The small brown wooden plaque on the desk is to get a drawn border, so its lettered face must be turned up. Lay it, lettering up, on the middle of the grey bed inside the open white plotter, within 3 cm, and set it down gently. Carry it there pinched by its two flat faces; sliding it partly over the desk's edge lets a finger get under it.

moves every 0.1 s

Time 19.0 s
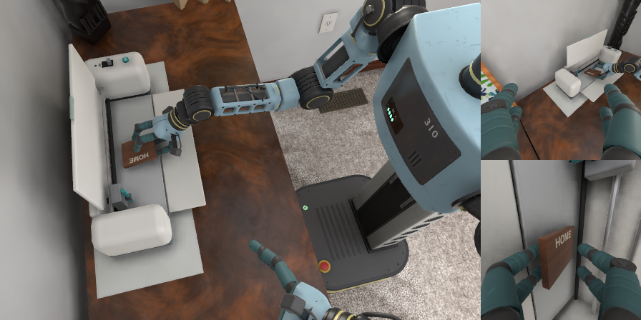C566 R436724362429569484433428485046t519469631i519531631m481531631r481469631e548698391 L501643260420546538545504589112t519566631i519434631m481434631r481566631e614633209

R499502501501500495500
R499503501
R500503501501500498500
R502502501501500498500
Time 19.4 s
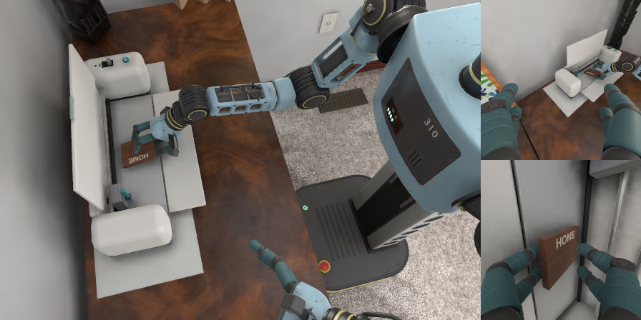C566 R435725362433572485429431484046t519469631i519531631m481531631r481469631e545697390 L501643260420546538545504589112t519566631i519434631m481434631r481566631e614633209

R505500501501500498500
R506499502500500497500
R507500502500500497500
R507500503500501497500
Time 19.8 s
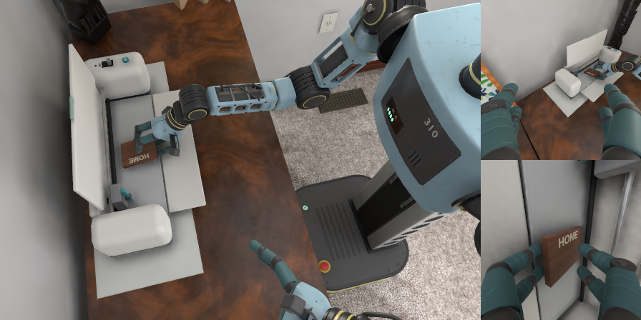C566 R437725362435575486427434484046t519469631i519531631m481531631r481469631e546697390 L501643260420546538545504589112t519566631i519434631m481434631r481566631e614633209

R507500503501500497500
R508500503501500497500
R508500502
R510498503
